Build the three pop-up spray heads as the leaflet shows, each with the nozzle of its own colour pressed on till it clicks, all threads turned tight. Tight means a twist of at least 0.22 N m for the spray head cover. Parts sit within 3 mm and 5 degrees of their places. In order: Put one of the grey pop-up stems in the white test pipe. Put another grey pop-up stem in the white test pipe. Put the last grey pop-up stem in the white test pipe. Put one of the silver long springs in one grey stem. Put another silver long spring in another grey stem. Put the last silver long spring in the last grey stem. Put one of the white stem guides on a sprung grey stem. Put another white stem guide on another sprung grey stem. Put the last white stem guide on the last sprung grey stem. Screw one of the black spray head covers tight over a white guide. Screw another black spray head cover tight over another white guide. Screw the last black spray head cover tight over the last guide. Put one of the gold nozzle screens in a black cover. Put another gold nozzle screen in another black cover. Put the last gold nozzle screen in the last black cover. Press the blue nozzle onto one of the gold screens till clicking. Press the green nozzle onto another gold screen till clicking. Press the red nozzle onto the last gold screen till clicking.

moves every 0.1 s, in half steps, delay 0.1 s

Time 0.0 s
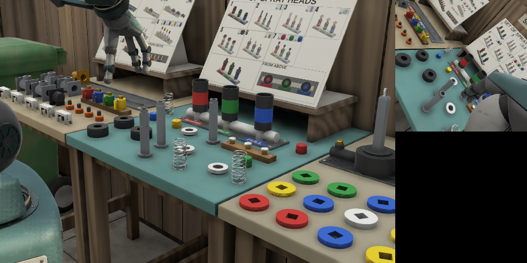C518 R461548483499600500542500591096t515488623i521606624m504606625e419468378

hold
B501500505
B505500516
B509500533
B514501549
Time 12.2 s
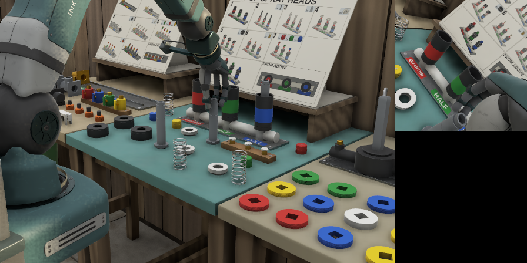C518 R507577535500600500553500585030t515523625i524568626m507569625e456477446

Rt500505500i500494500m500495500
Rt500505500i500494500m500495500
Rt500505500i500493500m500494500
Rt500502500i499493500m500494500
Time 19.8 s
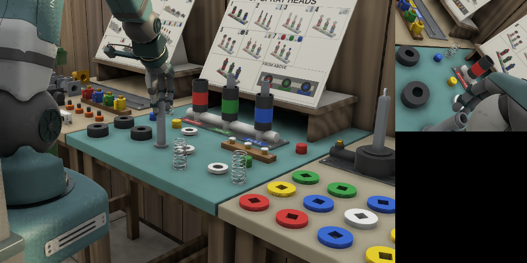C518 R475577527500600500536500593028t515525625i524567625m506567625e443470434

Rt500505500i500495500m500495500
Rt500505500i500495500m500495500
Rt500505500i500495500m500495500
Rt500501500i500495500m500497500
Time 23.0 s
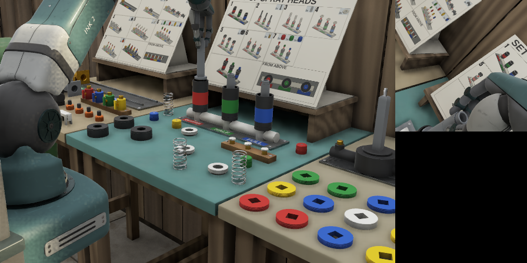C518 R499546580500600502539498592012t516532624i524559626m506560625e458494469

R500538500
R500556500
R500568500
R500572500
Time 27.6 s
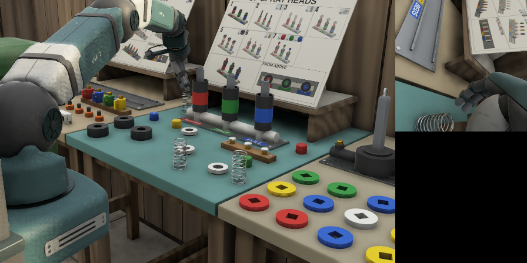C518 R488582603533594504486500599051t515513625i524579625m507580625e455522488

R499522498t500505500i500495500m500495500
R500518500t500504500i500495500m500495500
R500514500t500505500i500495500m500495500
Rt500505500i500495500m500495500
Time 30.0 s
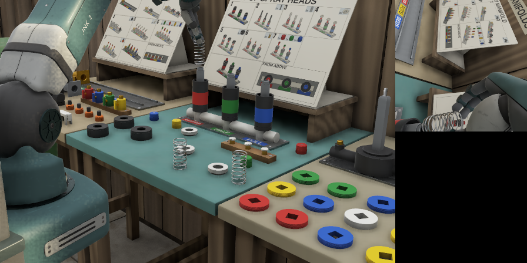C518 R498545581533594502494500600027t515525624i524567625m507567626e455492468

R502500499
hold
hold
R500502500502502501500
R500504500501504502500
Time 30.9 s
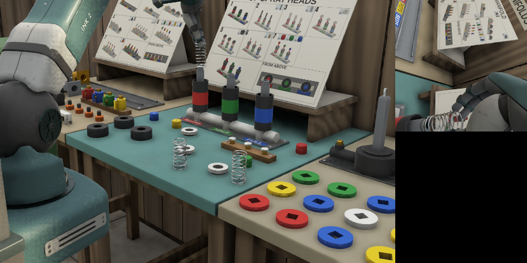C518 R498546580532595502496499600026t515525624i524567625m506567625e455491467

R500548500
R500564500
R500572500
R500570500
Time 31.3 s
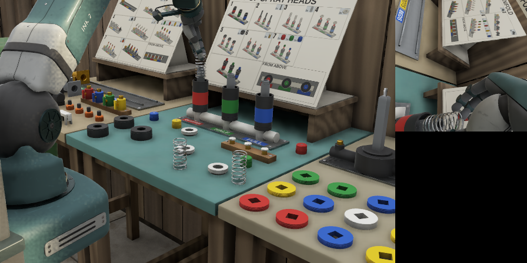C518 R498556580532595503496498600026t515525624i524567625m506567625e456492468

R500556500
R500540500
R499520498
hold
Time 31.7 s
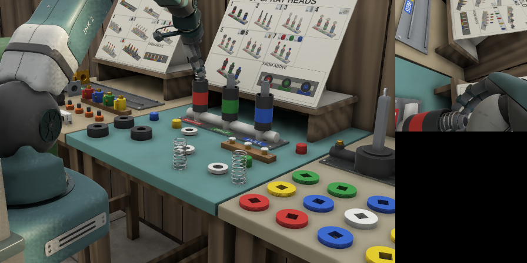C518 R499567580532595503496498600026t515525624i524567625m506567625e456494470

R500500500
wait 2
Rt500507499i499496499m500496499
R500502500t500502500i500499500m500499500
Rt500499500i500501500m500501500
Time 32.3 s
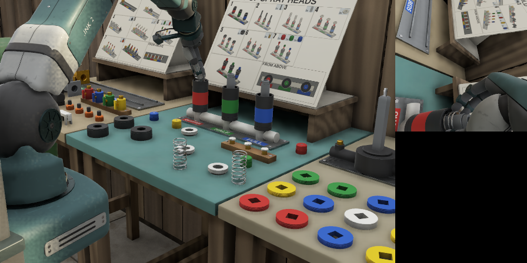C518 R498568580532595503496498600027t515525624i524567625m506567625e456494470

R500498500t500497500i500504500m500503500
R501478498t500495500i500506500m500505500
R502456494t500487500i500514500m500514500
R499440473499504504500t500491500i500511500m500511500
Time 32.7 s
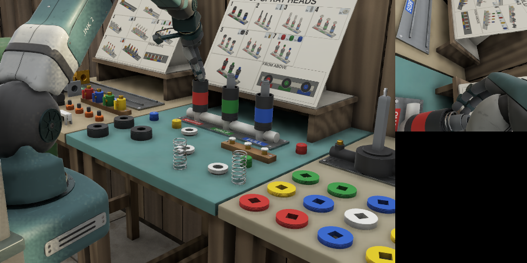C518 R498567580532595503496498600033t515522625i524570626m506570626e456494470

R495444447500510506500i499507500
R492470419502514509500
R492498399501518511500
R492516390501520513500m501500500
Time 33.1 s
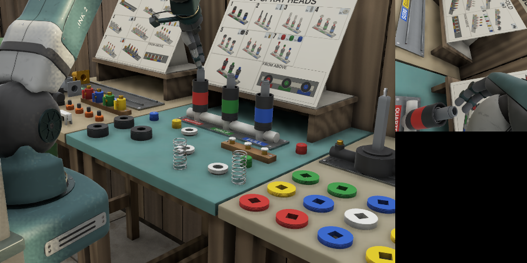C518 R497557570529596502502497600052t515513625i524581626m506580626e454485460

R491522392501520513500
R491526392501522513500
R491530392501522513500
R493532393501522513500
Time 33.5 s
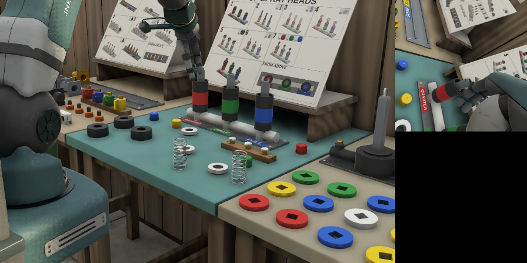C518 R494561548520598500517496599053t515513625i523581626m507580626e450475445

R493534393499522512500
R493534393499522512500
R493536393501524513500
R493536395501524511500
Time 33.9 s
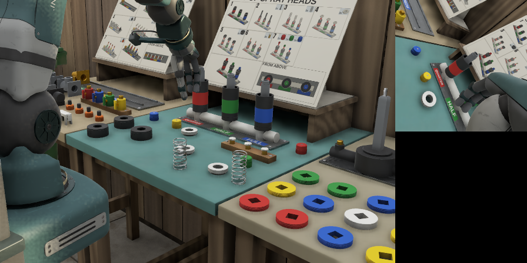C518 R492568526512599499532497595053t515513625i523581626m507580626e445469432

R494538395501524511500
R494540397501524511500
R494540403501524511500
R497534425500520508500
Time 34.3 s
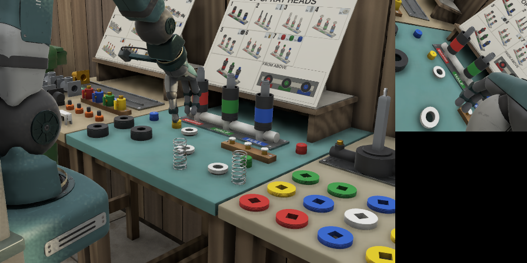C518 R489576505504600500549498587053t515513625i523581626m507580626e441467421

R499526450501514504500
R502514476
R503506490
R502500499498500501500
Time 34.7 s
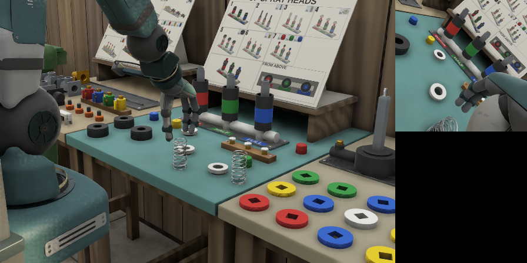C518 R488582493500600501558499582053t515513625i523581626m507580626e439466417

hold
hold
R502510499500500500500t500505500i500495500m500494500
R502520499
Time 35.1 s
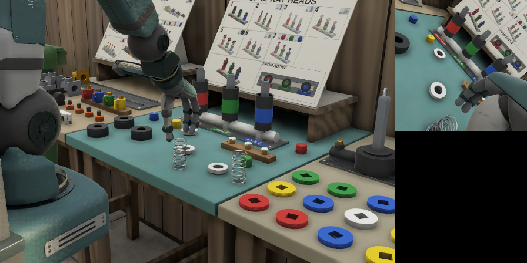C518 R488582493500600500558500582053t515513625i523581626m507580626e439466417

R502524499t500505500i500495500
R500520500t500505500i500495500m500494500
R500512500t500504500i500494500m500494500
Rt500504500i500494500m500494500
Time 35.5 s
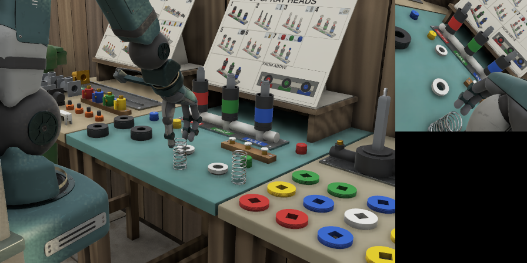C518 R488586493500600500558500582041t515518625i523575626m507574626e441467420

Rt500505500i500494500m500494500
R500500500t500505500i500494500m500494500
Rt500505500i500494500m500494500
Rt500500499i500494500m500499500
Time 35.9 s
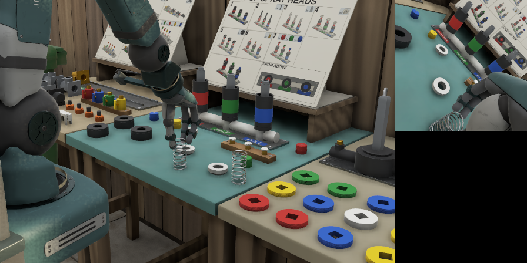C518 R488587493500600500558500582029t515523625i523568626m507567626e442467421

Rt500504499i500498499m500498499
R500498500t501510498i500497499m499496498
R505482503t501515497i499496498m499494497
R512462509t501512498i499496499m500495498
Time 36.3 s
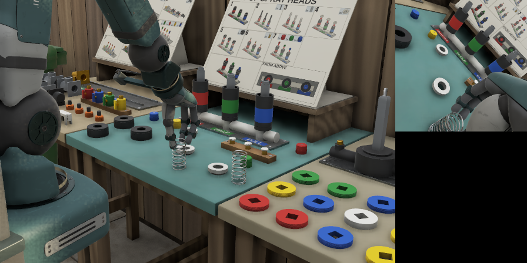C518 R488587493500600500558500582027t515523624i524565626m507565626e441467421

R527444524500502500500i499495499m500495498
R543434540500504500500
R557432552500504500500
R562436556500504500500
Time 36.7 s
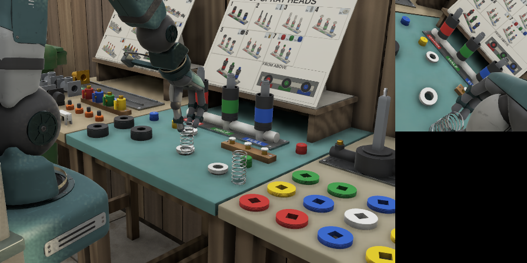C518 R493576498500600500559500581026t515524624i524566626m506565625e440466418

R563440558500504500500
R565442560502504501500
R567444561502504499500
R569448561501504498500
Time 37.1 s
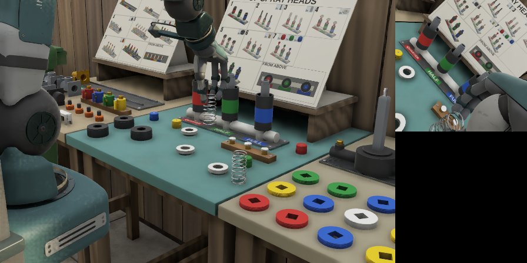C518 R506563509500600500561501579026t515524624i524566626m506565625e445468424

R569450561
R569452561500504500500
R571454562
R570456564t501511497i499494498
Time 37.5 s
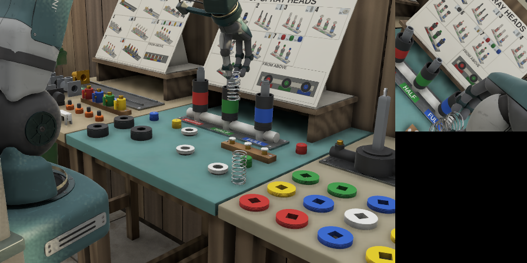C518 R521553522500600499563501577026t515524624i524566626m506565625e453471433

R570462564502502499500
R565468560502502499500t501513497m500494498
R552484547502502499500t501514497i499493498
R536498530m500493498
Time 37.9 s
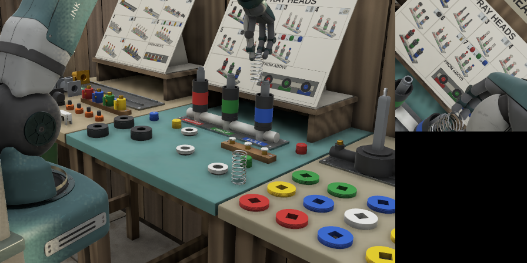C518 R535545535500600500565501576026t515524624i524565625m506565625e463478444

R517504513
hold
hold
R500500500
